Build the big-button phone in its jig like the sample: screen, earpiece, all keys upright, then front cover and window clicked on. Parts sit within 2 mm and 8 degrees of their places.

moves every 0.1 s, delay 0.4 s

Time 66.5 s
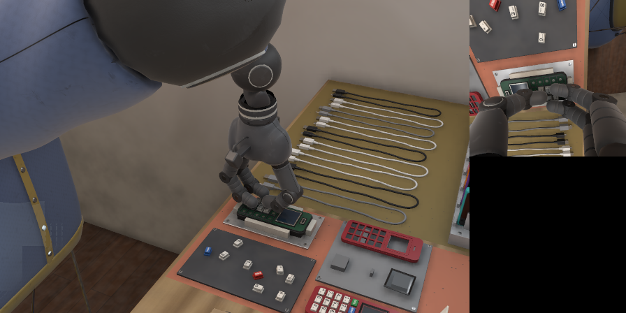C531 R515639438509599507421503562002t500487659i515513661m485510659e492520331

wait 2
R499497501
R499493499500499500500
R501493492499497500500m500501500
R502495483499494501500
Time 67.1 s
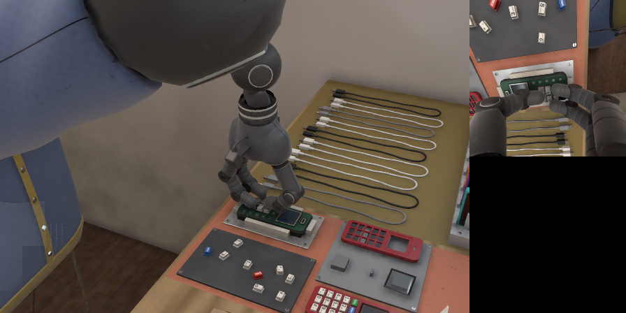C531 R515639438509599507421503562008t500484659i515515661m485513660e492520331

R504497471498490502500
R506498462497486503500t500501500
R507499454497484503500
R507500451496483503500i500499499e483492470
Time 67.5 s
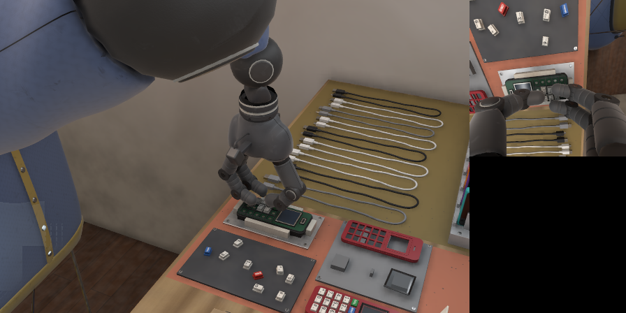C531 R515636436508599506420503559008t500483659i515515661m485514660e491519330

R507505455496484502500e485493476
R505509465496487502500e490496484
R504512475497491501500
R503512484498494501500
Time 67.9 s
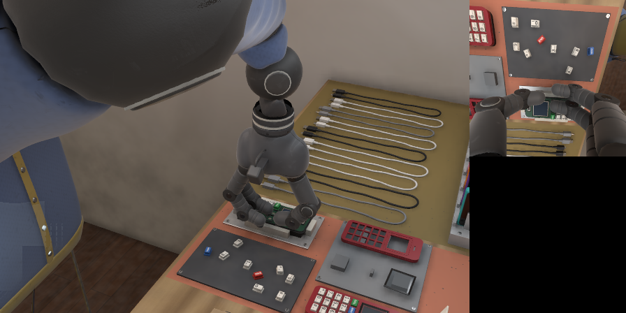C531 R518635419503600504409501542008t500484659i515515661m485514660e487518318

R501509493499497500500
hold
hold
R499500501
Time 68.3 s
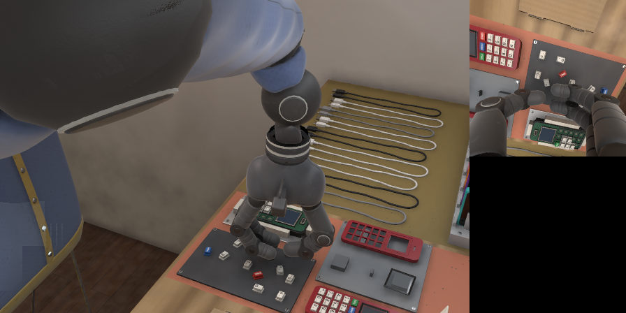C531 R520639405501600501403501526008t500484659i515514660m485514660e482517310

hold
hold
hold
hold
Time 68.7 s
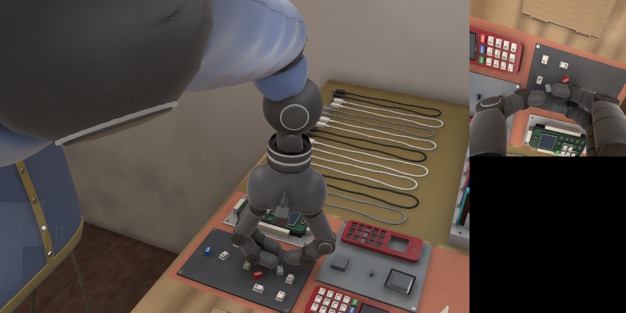C531 R520640404501600500403501524008t500484659i515514660m485514660e482518309

hold
R499504501
R499507501500499500500
R499507501
R500505501t500504500i500496500m500496500
R500503501t500505500i500495500
Rt500505500i500495500m500496500
Rt500504500i500495500m500496500
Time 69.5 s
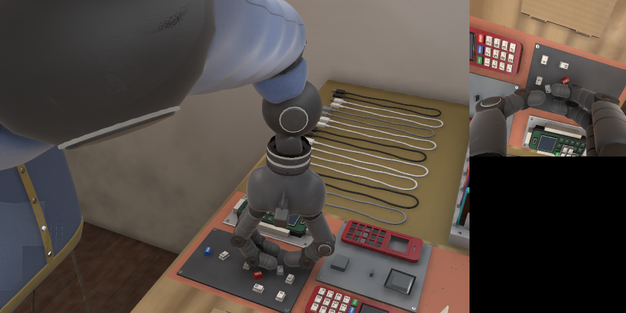C531 R520642404501600500403501524008t500484659i515514660m485514660e483518309

Rt500500499i500499499m500501500
R499501501t500501498i500498498m500500499
R499501501m500501500
R499498501t500503499i500497499m500499500
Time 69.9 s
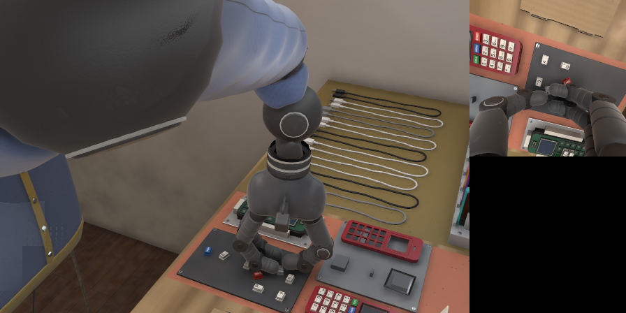C531 R520643404501600500403501523001t500488659i515511661m485511660e483519309

R500495501
R500492501
R499490503t500502499i500496498m500499500
R497486511500503499500
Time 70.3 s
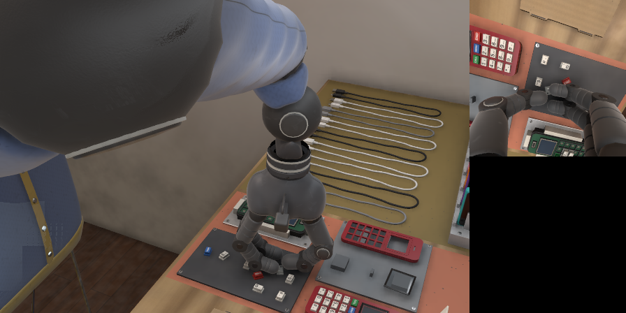C531 R520643404501600500403501523000t500488659i515511660m485510659e483519309

R495485522501507498500
R492488536502511497500e506494519
R489493548503513497500e511497528
R487498557503516496500e516500537
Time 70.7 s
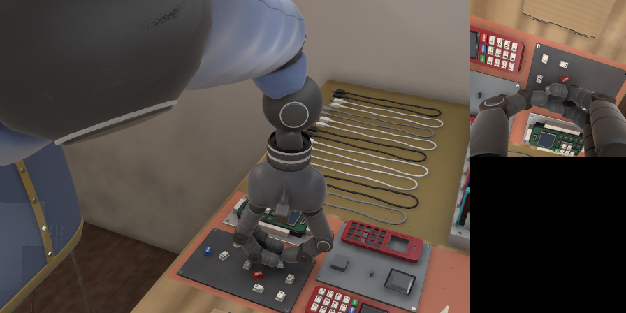C531 R520639404501600500403501524000t500489659i515512661m485509659e482517309

R486501561503517495500e518503543
R488503556503516495500e516503542
R490505546503513495500
R493506532502510497500
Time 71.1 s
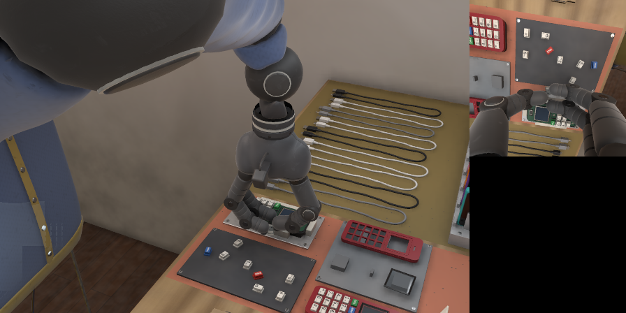C531 R517634420505600503408504539000t500489659i515512661m485509659e484515316

R495506521501506498500
R497504510501503499500
hold
hold
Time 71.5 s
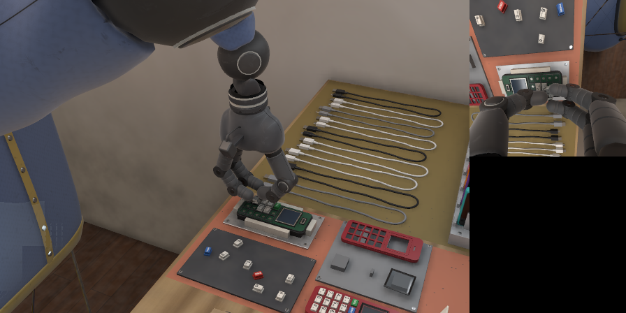C531 R512636441513599504419508558000t500489659i515512661m485509659e490516335

hold
hold
hold
hold
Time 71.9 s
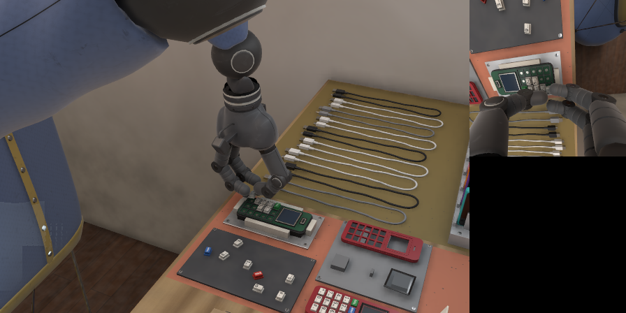C531 R511637445514599505422508562000t500489659i515512661m485509659e492517340

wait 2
R499503500501500502500
R499506500502500504500
R500507500
R500505500
R498502500
R497501500
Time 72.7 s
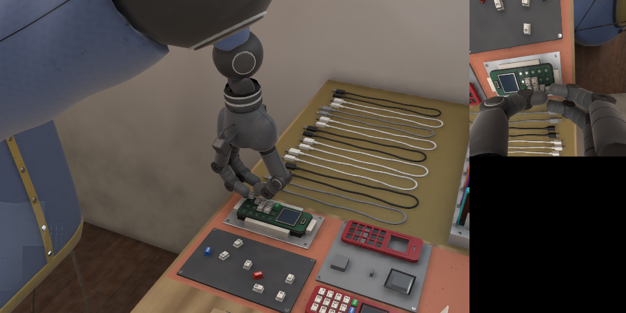C531 R511637445512599506422506562000t500489659i515512661m485509659e493517339

hold
Rt500501499i500497498
Rt500501500i500499499
Rt500499500i500501500m500501500
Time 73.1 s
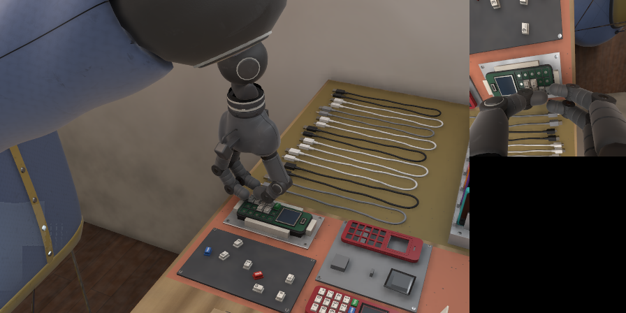C531 R511639445511599506421504562000t500489659i515512661m485509659e494520337

Rt500498500i500503500m500503500
Rt500496500i500504500m500504500
Rt500496500m500504500
hold
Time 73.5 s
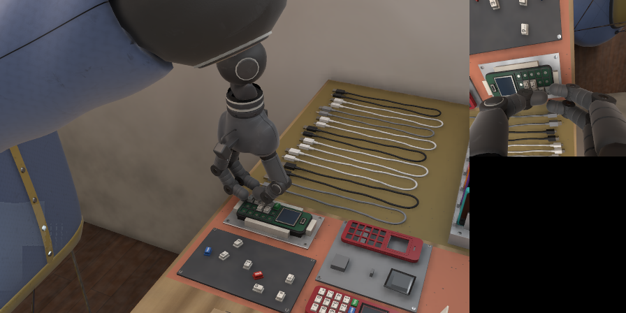C531 R511639445511599506421504562000t500488659i515512661m485509659e493520337

Rt500498500
Rt500498500
hold
Rt500500501
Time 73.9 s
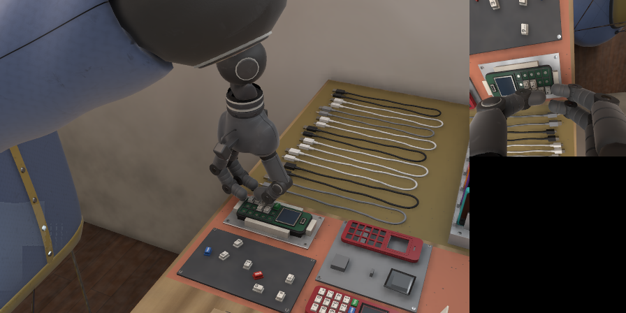C531 R511639445511599506421504562006t500485659i515515661m485513659e494520337

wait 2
R499497500
R499493499
R502493492
R505495483499500501500t500500499i500499499
R508497471498500501500
R511498462497500501500m500501500e489494473
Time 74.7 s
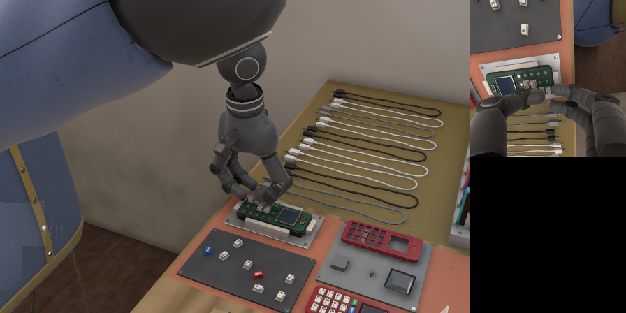C531 R511638445511599506421504562008t500484659i515516661m485514659e493519337

R513499454497500501500m500501501e487495468
R514500450497500501500e485496466
R515501448496500501500
R515501449496500501500
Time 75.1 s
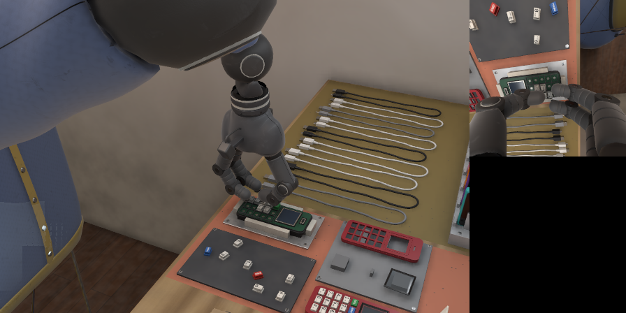C531 R513636438510599505421504562008t500484659i515515660m485514659e491518331

R513504455497500501500
R510509463497500501500
R507512475
R505513484498500500500e499503495
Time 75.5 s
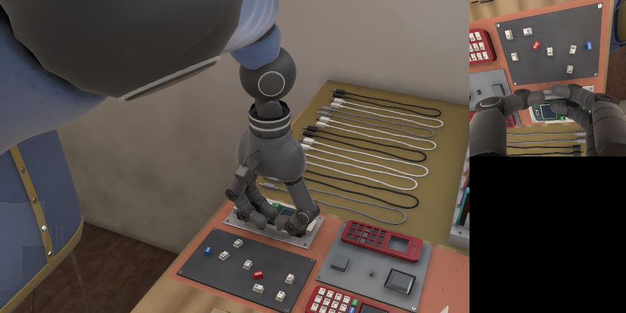C531 R519636417508600501421506561008t500484659i515515660m485515660e485517317

R502509493
R500503499
hold
hold
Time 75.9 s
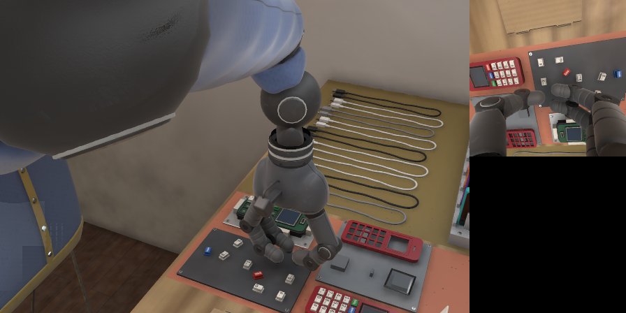C531 R523638401507600498421506561008t500484659i515515660m485515660e482519307

hold
hold
hold
hold
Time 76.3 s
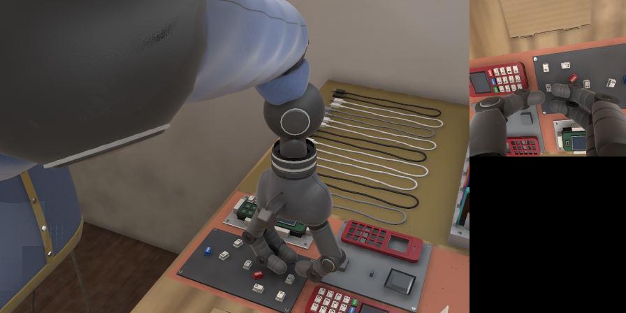C531 R524640399507600497421507561008t500484659i515515660m485515660e482519306

hold
R499504501
R499506501500501500500
R499507501
R500506501t500504500i500496500m500495500
Rt500505500i500495500
Ri500495500m500495500
Rt500504500i500495500m500495500
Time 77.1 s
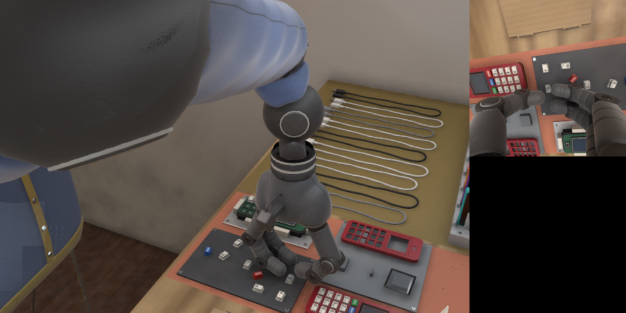C531 R524642399507600497421507561008t500484659i515515660m485515660e482520306

R499500501t500500499i500499499m500499499
R499498501t500501498i500498498
R499496501
R500492501t500503499i500497499m500498500
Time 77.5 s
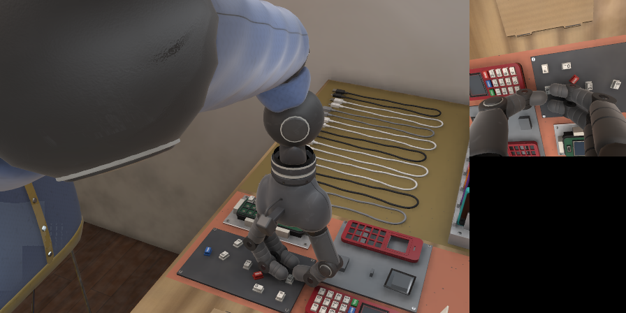C531 R524643399507600497421507562001t500488659i515511660m485510660e483521306

R500489501499499500500m500498500
R498486504499492500500
R496486508499482501500t500502499i500496498
R495488512499470501500e495486507
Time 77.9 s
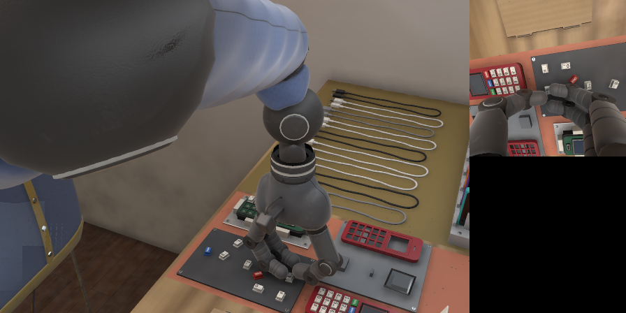C531 R524642399507600497421507562000t500488658i515511660m485509659e482520306

R494493515499461502500e497486511
R493497518498454502500e499487514
R492500519498449501500e500488516
R491501520498446501500e499487518
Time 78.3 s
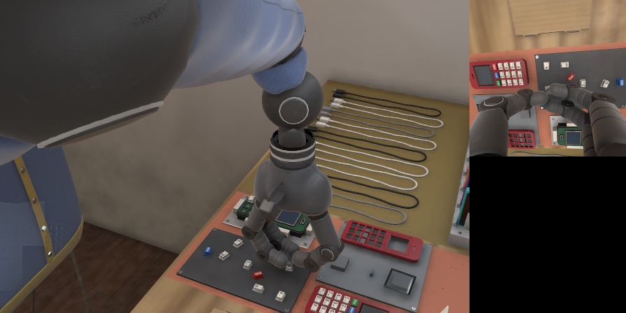C531 R523637400507600497415507551000t500489659i515512661m485507659e481516307

R491500520498446501500e498486518
R492500521498446500500
R492500521497446499500
R492500520497446499500e497486520
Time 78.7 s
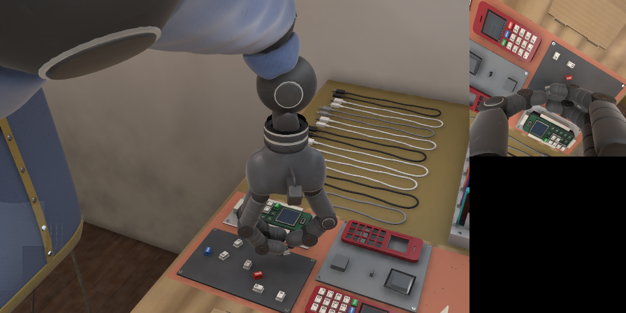C531 R521635407506600499401506490000t500489659i515512661m485507659e480511313

R491501521498446499500e496486519
R491500520498446499500e495487515
R491501520499446498500e496489514
R492501520499446498500e495489511
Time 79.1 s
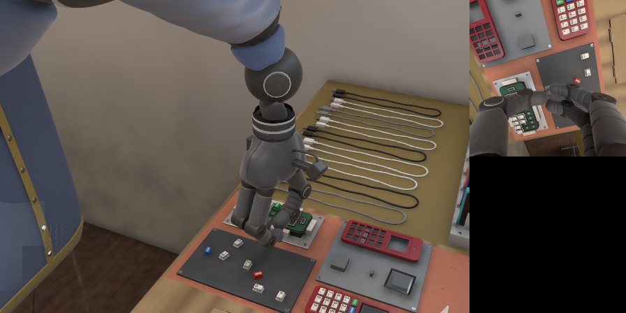C531 R518634415507600499436503423000t500488659i515512661m485507659e479505322

R492501519500447498500e495491509
R492503517500453498500
R494505514500462498500
R495507510501474499500
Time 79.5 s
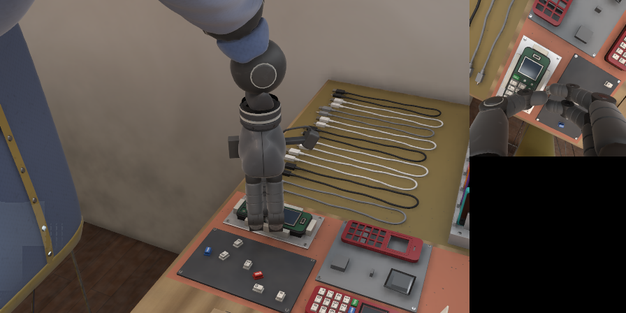C531 R514634423508600501509500400000t500488659i515512661m485507659e477499330

R497507507501483499500
R498504503500491500500
R499502501500497500500
Rt500501500i500495497
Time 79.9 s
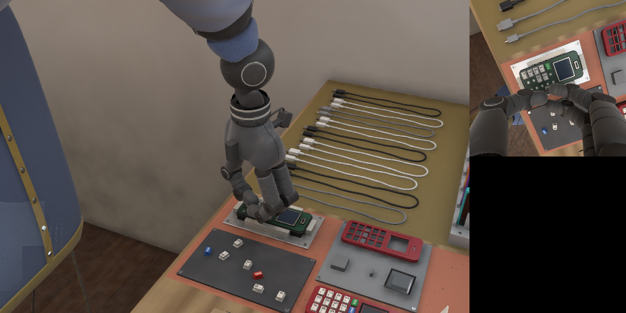C531 R511635430509599506569498427000t500488659i515512661m485507659e476496334

hold
hold
hold
hold
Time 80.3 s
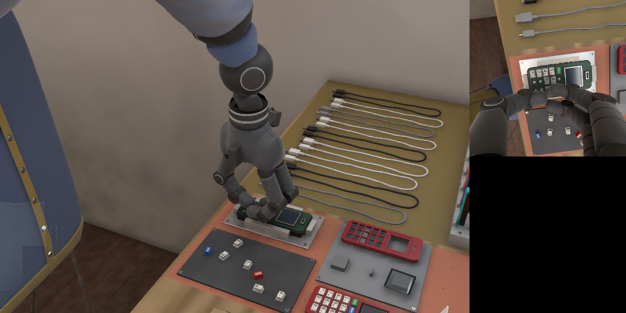C531 R511637432508599508580498440000t500488659i515512661m485507659e477497334

hold
hold
R500503501502500505500
R500505500504500510500
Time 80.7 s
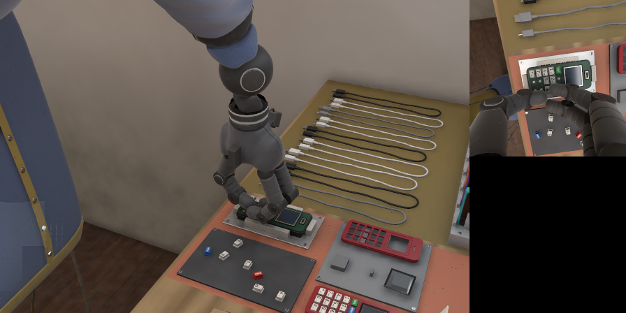C531 R511637432508599508579498439000t500488660i515511660m485507659e477497334

R500506500503500508500
R499505501
R497503501
R497502500
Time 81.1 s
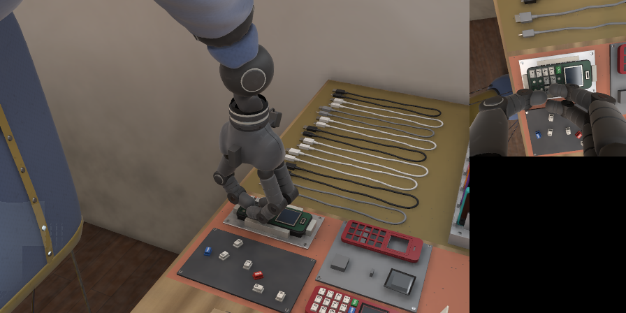C531 R511637432506599509579501439000t500488660i515511660m485507659e478498333

hold
Ri500498499
Rt500501500i500499500
Rt500499500i500501500m500501500
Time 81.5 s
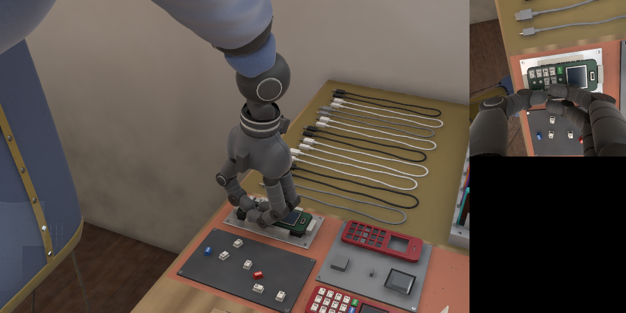C531 R510639432499599512579508439000t500487660i515511660m485507659e480502330

Rt500497500i500502500m500503500
Rt500496500i500504500m500504500
Rt500496500i500504500m500504500
Ri500502500m500505500
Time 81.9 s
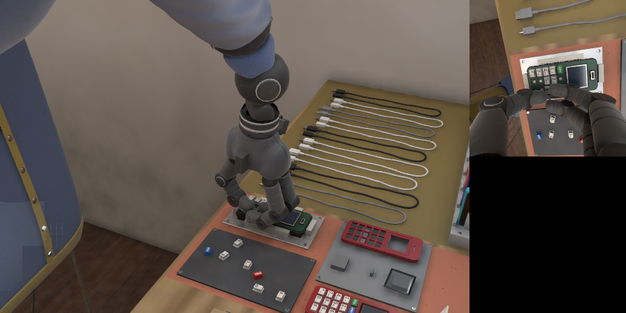C531 R510639432499599512579508439000t500488660i515511660m485507659e480502330

Rt500500499
hold
Rm500501501
hold
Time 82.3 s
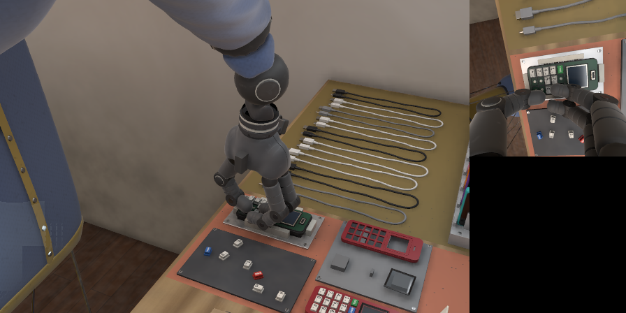C531 R510639432499599512579508439006t500484660i515514660m485510659e480502330

hold
R499495501
R499491499e494492497
R498491490499501500500e491490494
R496495479498501500500e489491489
R494497465496500500500
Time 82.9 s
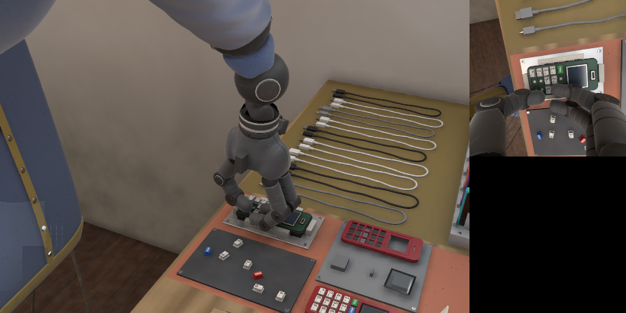C531 R510639432499599512579508439008t500484659i515515660m485514660e480502330

R493499456494500499500
R493503454494500499500
R493508459494500499500
R495512469495500500500e493498492
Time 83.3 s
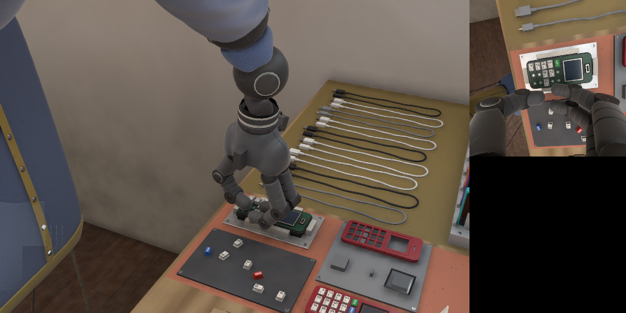C531 R509636428499599510579507439008t500484659i515515660m485514660e476499327

R496514481e498500498
R498509492498500500500e501501500
hold
hold
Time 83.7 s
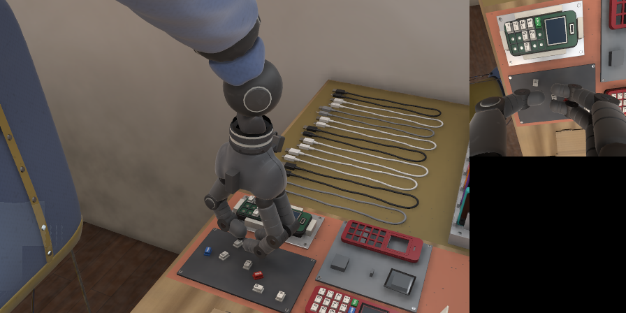C531 R507637409501600503579501438008t500484659i515515660m485514660e470496318

R499501501
hold
hold
hold
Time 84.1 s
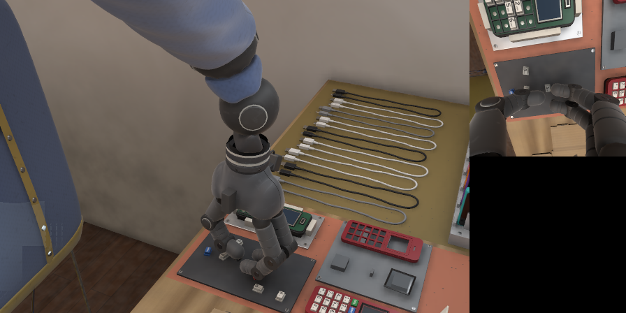C531 R506640404501600500579500438008t500484659i515515660m485514660e470496318

hold
hold
R500503501
R500506501
R500507501
R500506501
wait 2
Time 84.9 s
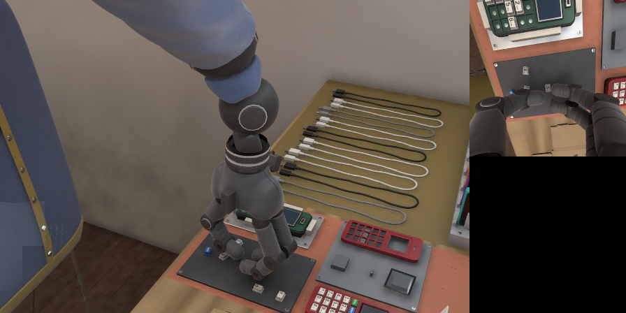C531 R506641404501600500579500438008t500484659i515515660m485514660e470496318

Rt500505500i500495500m500495500
hold
Rt500505500i500495500m500495500
Rt500504500i500495500m500495500
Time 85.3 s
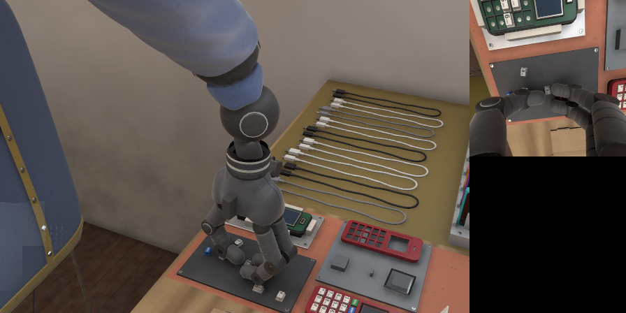C531 R506643404500600500579500438008t500484659i515515660m485514660e471497318

R499501501t500501499i500498499m500499499
Rt500501498i500498498
hold
R500498501t500503499i500496498m500499500
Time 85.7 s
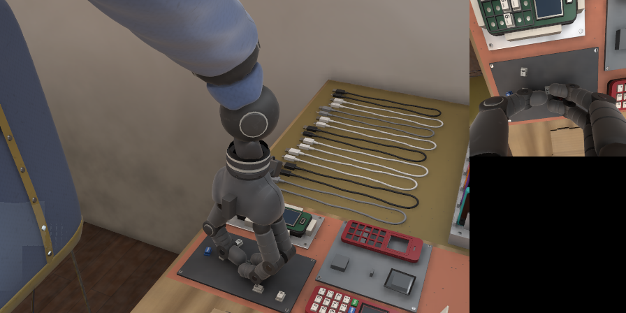C531 R506643404501600500579500438000t500488659i515511661m485510660e471497318

R500495501
R499492501
R499490503
R502486511499500501500
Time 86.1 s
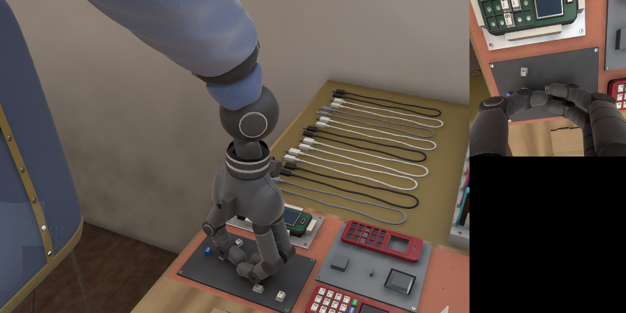C531 R506643404501600500579500438000t500488659i515511661m485508659e471497318

R506485521499500503500
R510488535498500505500e511496536
R512494545498499507500e518500548
R512500548497499507500
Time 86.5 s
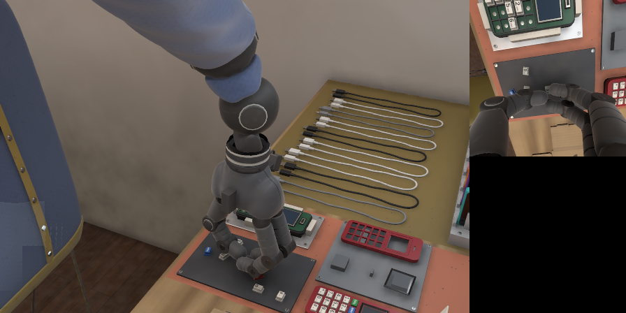C531 R506640404501600500579500438000t500489659i515511661m485507660e470496318

R511504542498500506500
R508506531499500504500
R505506520499500502500
R502504510500500501500
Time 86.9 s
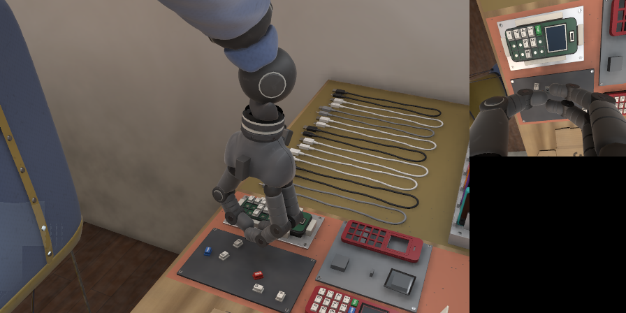C531 R510634417494600498579504439000t500489659i515511661m485507660e473494331

hold
hold
hold
hold
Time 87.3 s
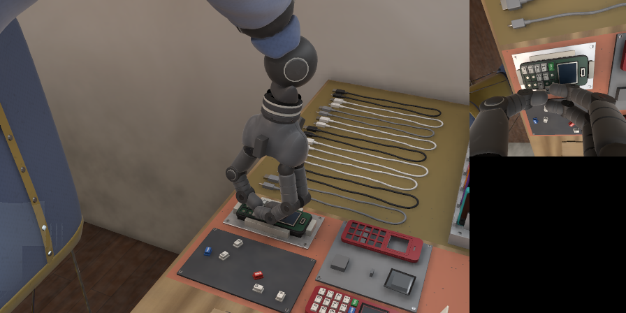C531 R513636430487599495579507439000t500489659i515511661m485507660e480497346

hold
hold
hold
hold
R499503501500501501500
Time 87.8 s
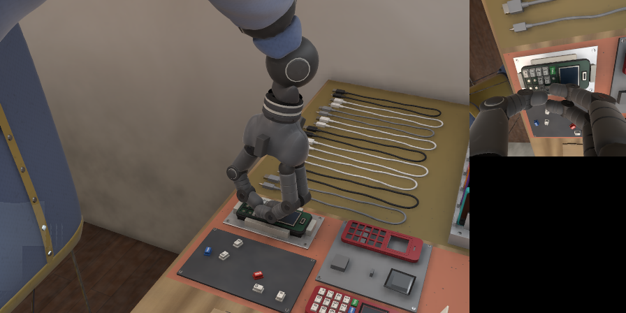C531 R513637431487599496579508439000t500489659i515511661m485507660e481498347

R498506501501502503500
R498507501
R499505500501501501500
R500503501
R501501501
hold
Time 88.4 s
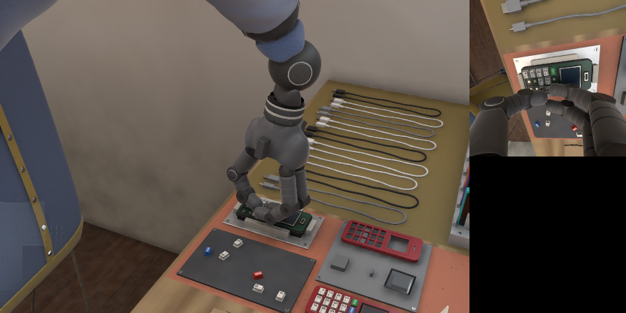C531 R513638431484599497577510438000t500489659i515511661m485507660e482499346

R500501501t500501499i500496498
Ri500499500
Rt500499500i500501500m500501500
Rt500498500i500503500m500503500
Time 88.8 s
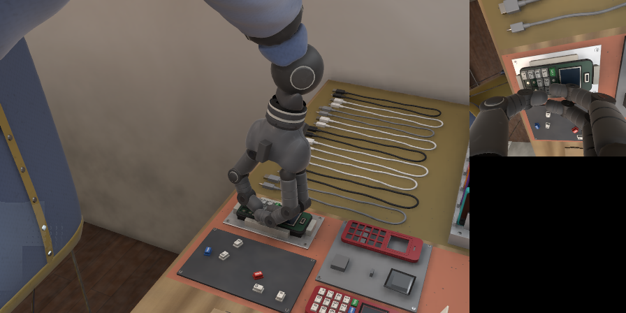C531 R514639431484599497577511437000t500489659i515511661m485507660e483501345

Rt500496500i500504500m500504500
Rt500495500i500505500m500505500
hold
Rt500497500i500504500m500502500
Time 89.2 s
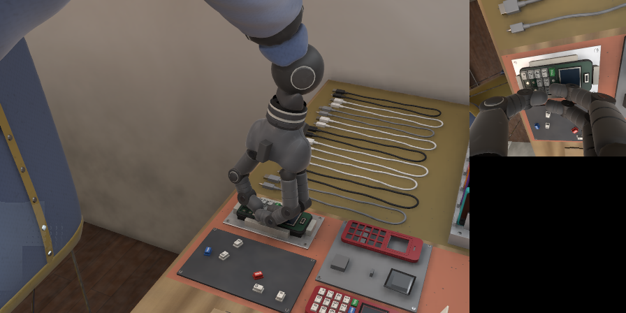C531 R514639431484599497577511437000t500488659i515512661m485507660e483501345

hold
hold
Ri500502501
Ri500501501
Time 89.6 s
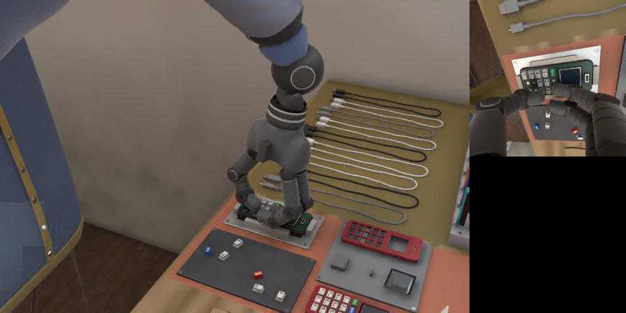C531 R514639431484599497577511437008t500484659i515516661m485512660e483501345

Rt500501500
R499500500
R499496500
R499493499500501500500
R498493493500505499500i500498499m500502500
R497496484500511498500i500497499
R496497473500519496500
R494498464500525494500
